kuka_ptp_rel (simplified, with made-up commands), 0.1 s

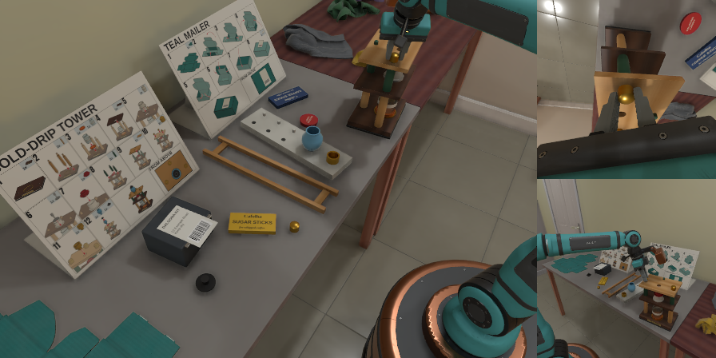R joints 24 -11 105 -13 70 39, 544 -261 262, 16 -30 -94, 87 50 0, 23. Camera 210 736 821, 42 -55 -72, -80 -60 0

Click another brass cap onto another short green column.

PTP_REL {A1 -0.01, A2 0.00, A3 0.18, A4 -0.02, A5 -0.17, A6 0.05}
GRIP(0.3)
